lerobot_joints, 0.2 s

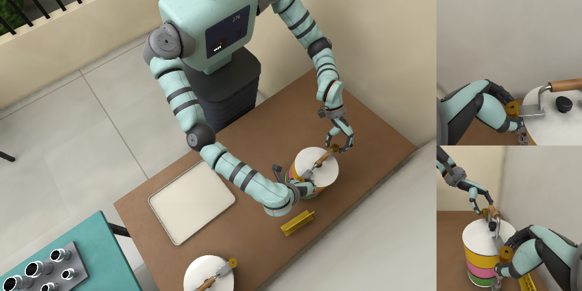R joints 65 25 -26 42 115 -91 2, 607 -105 201, -38 38 -84, 70 71 0, 34, tips 13 16 104, 18 62 105, 3 62 106. L joints 46 28 -34 96 43 -86 111, 595 82 202, 24 -49 -84, -90 -43 -1, 34, tips 13 -16 105, 17 -63 106, 4 -62 105. Torso joints 291. Base. Camera 661 -436 1020, -37 22 -90, 61 79 -6
{"right_j1.pos": 64.6, "right_j2.pos": 25.2, "right_j3.pos": -25.6, "right_j4.pos": 41.9, "right_j5.pos": 114.6, "right_j6.pos": -90.7, "right_j7.pos": 2.4, "right_grip.pos": 42, "right_thumb_x.pos": 13.0, "right_thumb_y.pos": 16.1, "right_thumb_z.pos": 104.4, "right_index_x.pos": 17.9, "right_index_y.pos": 62.4, "right_index_z.pos": 105.3, "right_middle_x.pos": 3.5, "right_middle_y.pos": 62.4, "right_middle_z.pos": 105.6, "left_j1.pos": 45.5, "left_j2.pos": 27.6, "left_j3.pos": -34.3, "left_j4.pos": 95.9, "left_j5.pos": 42.7, "left_j6.pos": -85.5, "left_j7.pos": 110.6, "left_grip.pos": 42, "left_thumb_x.pos": 12.7, "left_thumb_y.pos": -16.1, "left_thumb_z.pos": 104.5, "left_index_x.pos": 17.4, "left_index_y.pos": -62.6, "left_index_z.pos": 105.9, "left_middle_x.pos": 3.6, "left_middle_y.pos": -62.1, "left_middle_z.pos": 105.4, "t1.pos": 291.3, "forward.pos": 0.0, "left.pos": 0.0, "turn_left.pos": 0.0}

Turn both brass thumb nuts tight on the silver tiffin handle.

{"right_j1.pos": 65.5, "right_j2.pos": 24.7, "right_j3.pos": -25.5, "right_j4.pos": 40.0, "right_j5.pos": 114.5, "right_j6.pos": -90.7, "right_j7.pos": 1.5, "right_grip.pos": 20, "right_thumb_x.pos": 13.0, "right_thumb_y.pos": 26.1, "right_thumb_z.pos": 104.4, "right_index_x.pos": 17.9, "right_index_y.pos": 51.4, "right_index_z.pos": 105.3, "right_middle_x.pos": 3.5, "right_middle_y.pos": 51.4, "right_middle_z.pos": 105.6, "left_j1.pos": 45.5, "left_j2.pos": 27.8, "left_j3.pos": -33.9, "left_j4.pos": 95.8, "left_j5.pos": 43.4, "left_j6.pos": -85.1, "left_j7.pos": 110.4, "left_grip.pos": 19, "left_thumb_x.pos": 12.7, "left_thumb_y.pos": -27.1, "left_thumb_z.pos": 104.5, "left_index_x.pos": 17.4, "left_index_y.pos": -50.6, "left_index_z.pos": 105.9, "left_middle_x.pos": 3.6, "left_middle_y.pos": -51.1, "left_middle_z.pos": 105.4, "t1.pos": 291.4, "forward.pos": 0.0, "left.pos": 0.0, "turn_left.pos": 0.0}
